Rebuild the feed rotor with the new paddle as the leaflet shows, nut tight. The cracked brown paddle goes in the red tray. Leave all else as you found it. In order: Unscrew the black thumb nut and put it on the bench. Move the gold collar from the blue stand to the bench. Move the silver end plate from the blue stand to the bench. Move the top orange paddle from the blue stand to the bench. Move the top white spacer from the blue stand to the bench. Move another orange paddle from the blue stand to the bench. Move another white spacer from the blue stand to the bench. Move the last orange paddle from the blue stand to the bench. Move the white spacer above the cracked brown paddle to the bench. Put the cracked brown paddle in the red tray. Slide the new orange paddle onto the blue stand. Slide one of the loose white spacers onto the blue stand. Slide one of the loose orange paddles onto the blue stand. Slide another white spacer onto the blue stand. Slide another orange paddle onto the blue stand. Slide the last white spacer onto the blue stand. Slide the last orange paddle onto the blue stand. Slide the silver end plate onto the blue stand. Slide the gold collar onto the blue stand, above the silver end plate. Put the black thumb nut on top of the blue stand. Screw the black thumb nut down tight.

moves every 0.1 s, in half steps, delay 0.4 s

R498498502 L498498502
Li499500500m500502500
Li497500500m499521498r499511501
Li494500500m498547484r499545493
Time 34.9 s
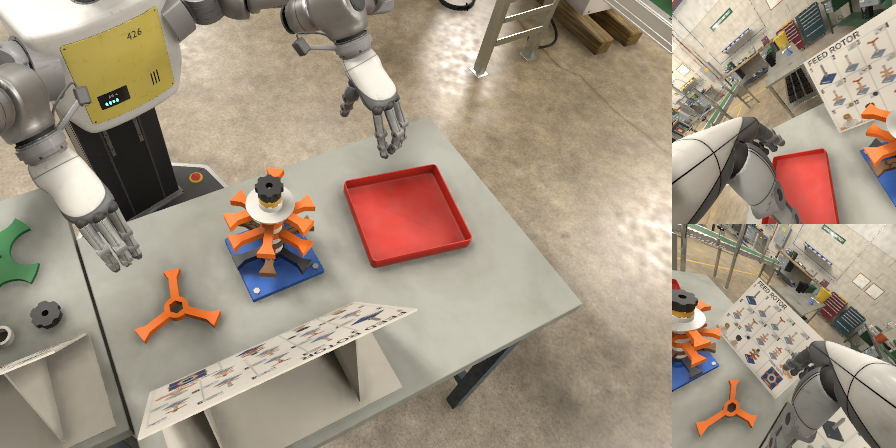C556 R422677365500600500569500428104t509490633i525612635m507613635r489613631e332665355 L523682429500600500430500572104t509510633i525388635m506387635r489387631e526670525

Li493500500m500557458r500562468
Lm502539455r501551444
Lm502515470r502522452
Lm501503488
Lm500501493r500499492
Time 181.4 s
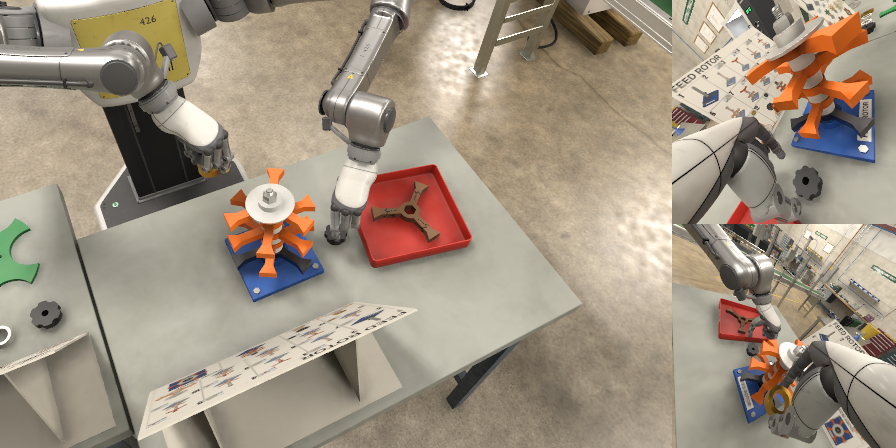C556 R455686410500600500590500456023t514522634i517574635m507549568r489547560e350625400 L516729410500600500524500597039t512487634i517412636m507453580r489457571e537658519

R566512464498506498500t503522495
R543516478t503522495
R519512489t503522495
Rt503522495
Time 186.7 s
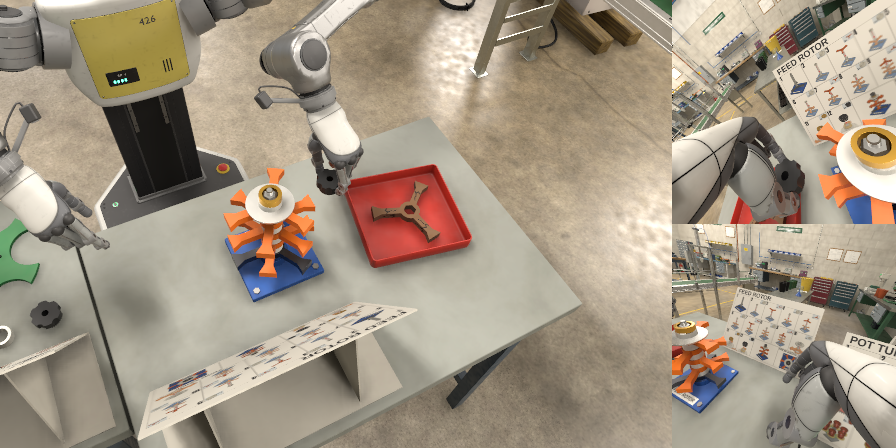C556 R410691375535591523555500416039t512513634i516589636m507547580r489544571e293644405 L506691407500600499426501567028t513481634i517424635m507451568r488454560e528639508

L460474486502464500500
L457474484500464500500
L457474484500464498500e447474443
L457476484500466498500e443474443
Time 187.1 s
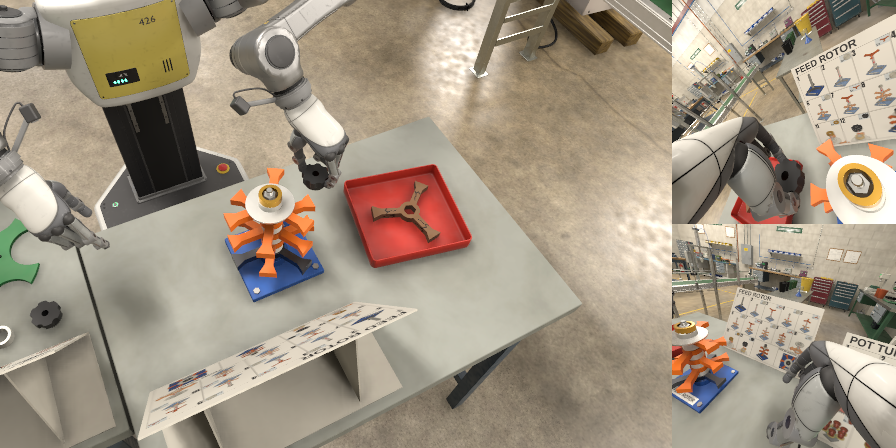C556 R410691375535591523555500416039t512513634i516589636m507547580r489544571e293644404 L500686404500600500412500548028t513481634i517424635m507451568r488454560e520633497

L457478482500466500500e436468447
L457482482500466500500e428464452
L457494484500476500500e432468461
L464506487500486500500e445478470
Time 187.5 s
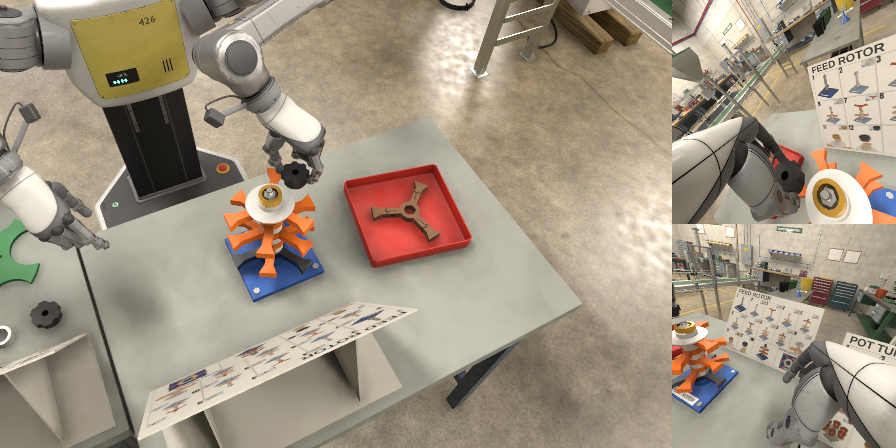C556 R410691375535591523555500416039t512513634i516589636m507547580r489544571e293644405 L490681400500600499403500522028t513481634i517424635m507451568r488454560e510627485

L481506495e467488481
R503498504 L496500501500498500500e489498492
hold
L501498504
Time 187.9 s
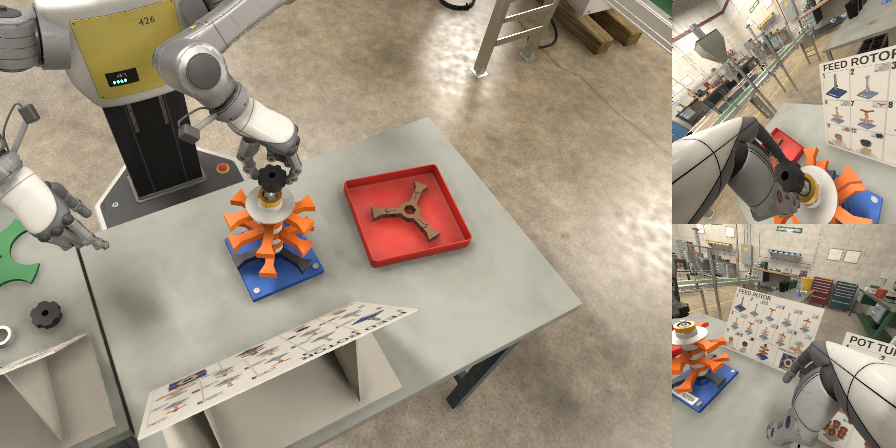C556 R409691375535591523555500416039t512513634i516589636m507547580r489544571e293644405 L481680396500600500400500503028t513481634i517424635m507451568r488454560e496620477

hold
hold
L501498504
L503498506
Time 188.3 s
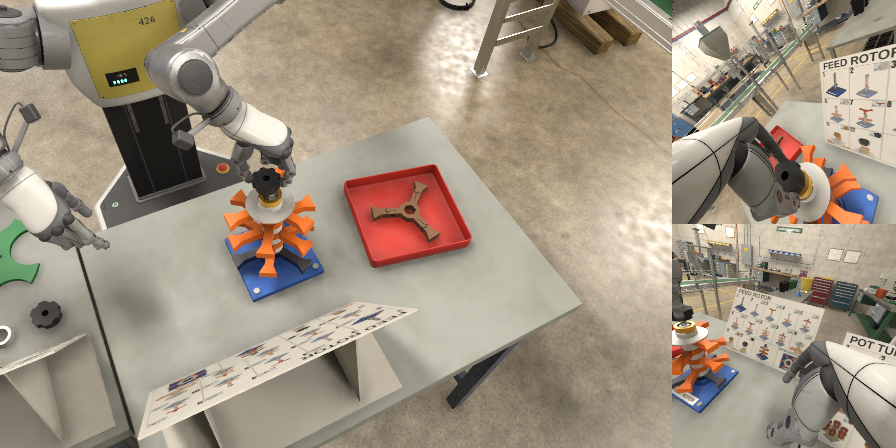C556 R410691375535591523555500416039t512513634i516589636m507547580r489544571e293644404 L481680396500600500400500503028t513481634i517424635m507451568r488454560e495619477

hold
hold
hold
L505506503
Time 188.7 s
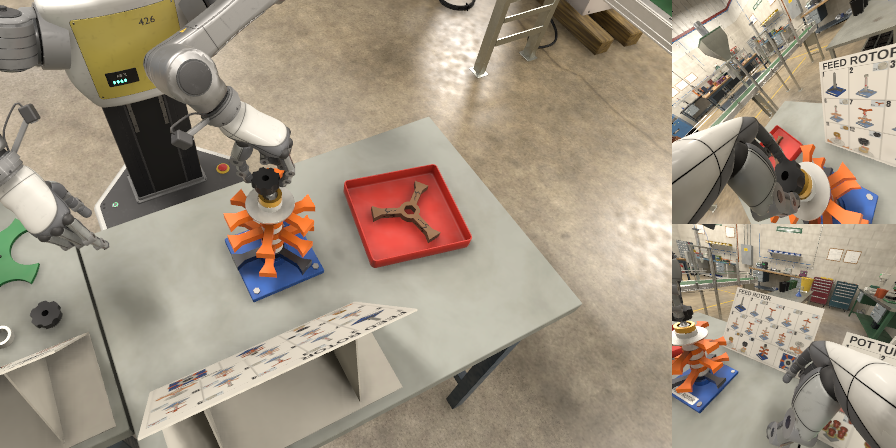C556 R410691375535591523555500416039t512513634i516589636m507547580r489544571e293644404 L481680396500600500400500503028t513481634i517424635m507451568r488454560e495619477

L507514505
R503498504 L507514505
L505510505500504500500t505477496
L501506504500522500500
L500502502500544500500
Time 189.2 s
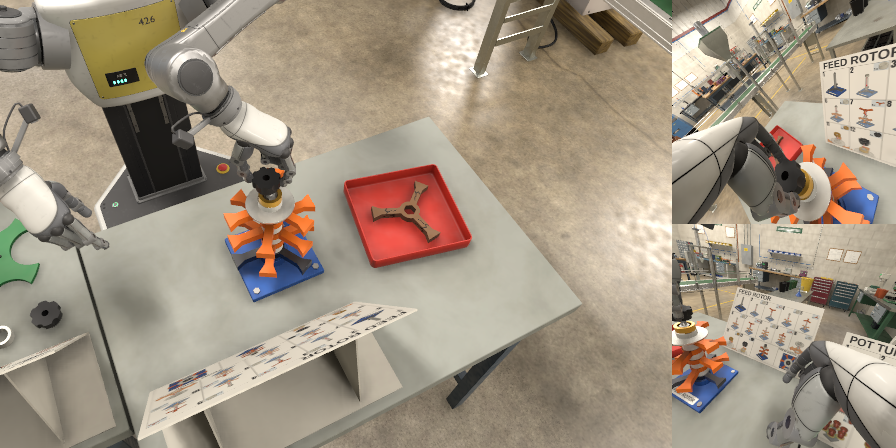C556 R410691375535591523555500416039t512513634i516589636m507547580r489544571e293644404 L481682396500600500400500503028t513481634i517424635m507451568r488454560e496620477

L502500502500572500500
L500498502500592502500e569522557
L500498502500602502500
L500498502498604500500e572538564
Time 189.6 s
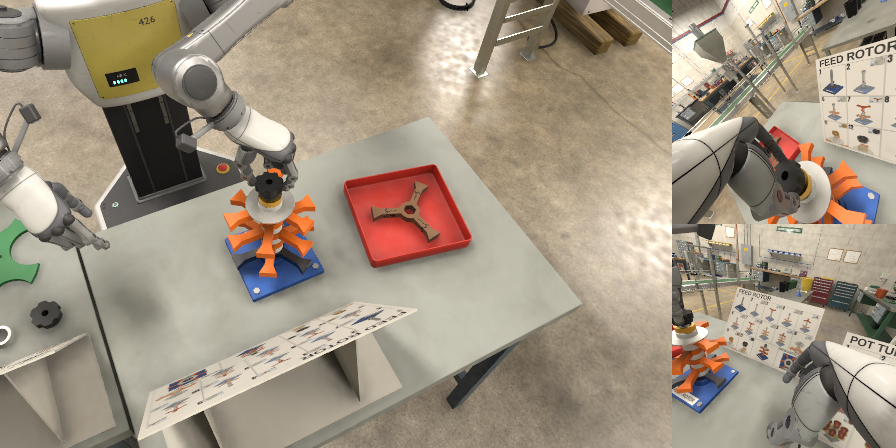C556 R410691375535591523555500416039t512513634i516589636m507547580r489544571e293644404 L482683396501600500402501519028t513481634i517423635m507451568r488454560e500621480

R500498502 L500498502498606502500
L498498502498606502500
L498498502498604502500e544540536
L498498502498604502500
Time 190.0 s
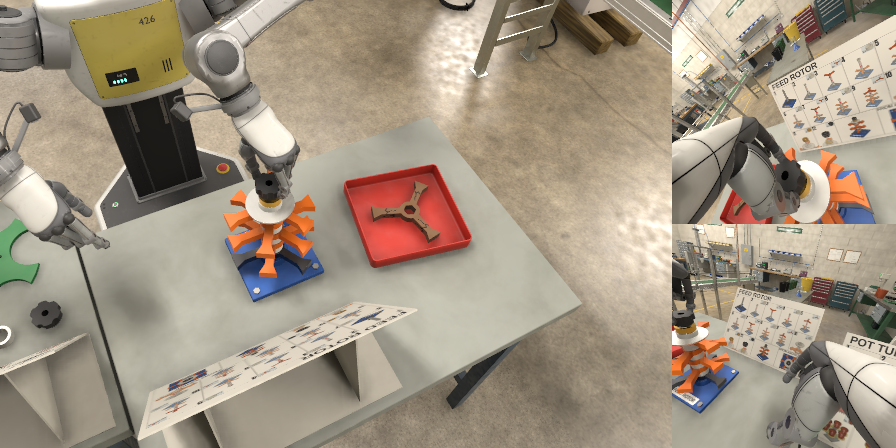C556 R410691375535591523555500416039t512513634i516589636m507547580r489544571e293644404 L481684396501600501439500579028t513481634i517423635m507451568r488454560e514627492

L498498502498604502500
L498498502500604502500
L498498500500604502500
L498498500500606502500
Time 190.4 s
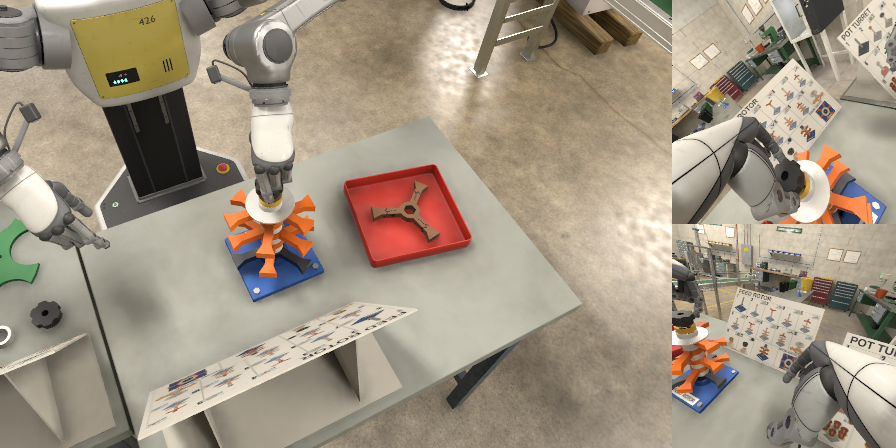C556 R410691375535591523555500416039t512513634i516589636m507547580r489544571e293644404 L481684396501600501513499599028t513481634i517423635m507451568r488454560e524635501

L498498502500606502500t506477495i502521494e476550417
L496498503502602502500t506477495
L496498503502588502500t506477495
L496498503502568502500t505477496i502520495e458518431
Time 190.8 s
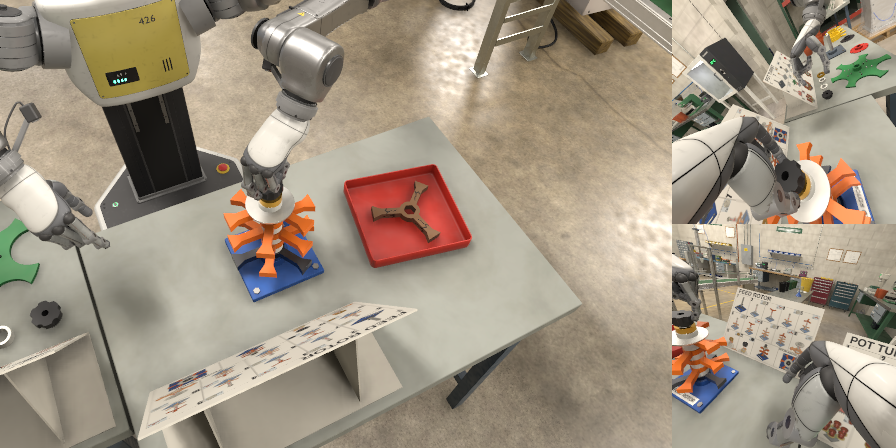C556 R410691375535591523555500416039t512513634i516589636m507547580r489544571e293644404 L480684396501600500578499562028t513481634i517424635m507451568r488454560e525647492

L496498503500538500500t505477496
L496498501500514500500t506477495
Lt506477495
Lt506477495
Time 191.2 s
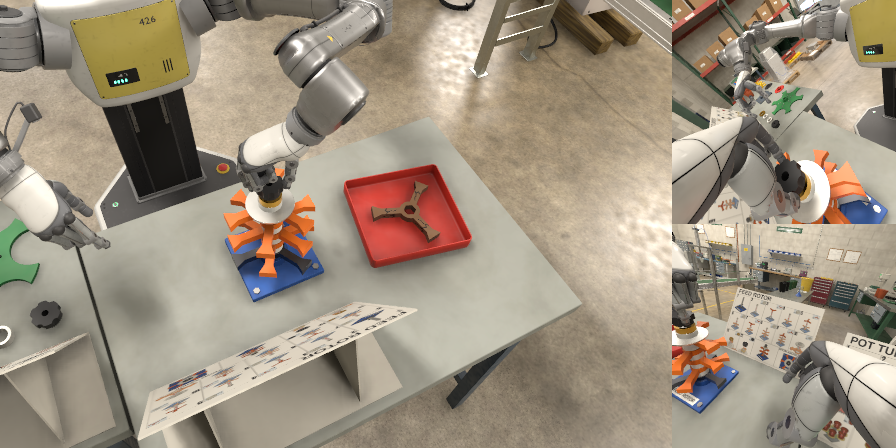C556 R410691375535591523555500416039t512513634i516589636m507547580r489544571e293644404 L480684397500600499600500508028t513482634i516424635m507451568r488454560e518653477

L498498502t506477495
Lt505477496
Lt505477496
hold
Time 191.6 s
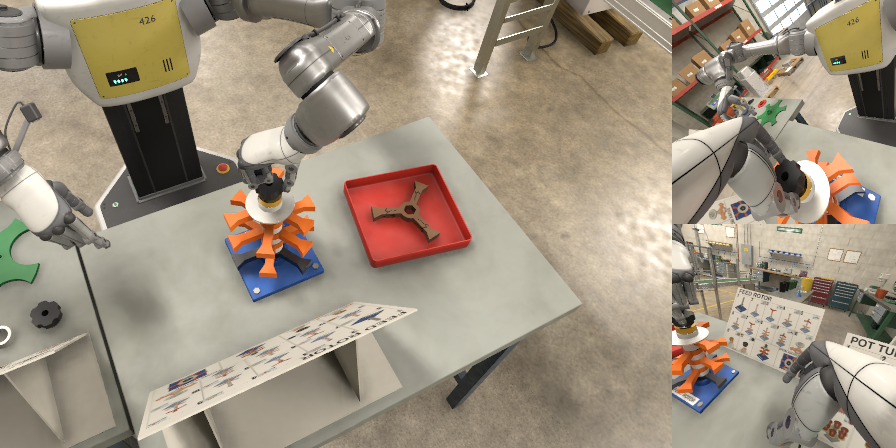C556 R410691375535591523555500416039t512513634i516589636m507547580r489544571e293644404 L480684397500600500600500497028t513482634i515424635m507451568r488454560e517653475

L498498502
hold
hold
hold
L500498502
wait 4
Lt503487498i502512498
Lt500499500i500501500
Lt500501500i500499500
hold
Lt500501500
Li500499500
Lt500504500i500496500
Lt499507500i500489500m500501505r500502505
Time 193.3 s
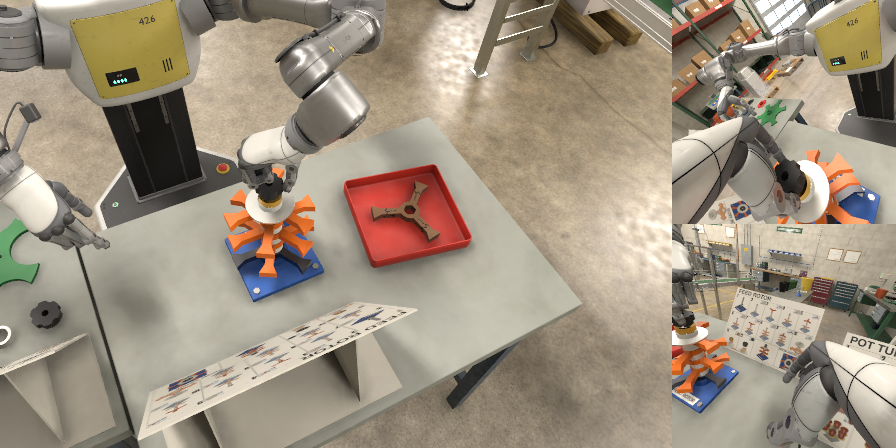C556 R410691375535591523555500416039t512513634i516589636m507547580r489544571e293644404 L480684397500600500600500497031t513484634i515421636m507451568r488454560e517653475

Lt499507500i501489500m500501506r501501506
Lt500503500m500500506r501500507
Lm500500506r500501506
Lt500498500m500501506
L514498514500492500500r500501503
L544496536500478500500
